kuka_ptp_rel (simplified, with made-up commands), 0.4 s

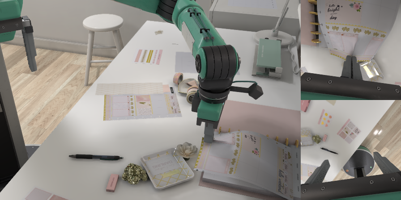R joints 103 13 -86 86 -78 98 -106, 577 27 345, 0 0 -100, 0 -100 0, 110. L joints 62 54 -63 80 73 -92 -116, 642 455 83, -3 3 -100, 67 -74 -4, 2. Torso joints 589. Camera 1180 1 638, -74 40 -54, 48 88 0

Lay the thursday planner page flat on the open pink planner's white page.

L: PTP_REL {A1 0.29, A2 -0.96, A3 -0.13, A4 -3.11, A5 -0.40, A6 0.64, A7 -2.95}
L: GRIP(2.6)
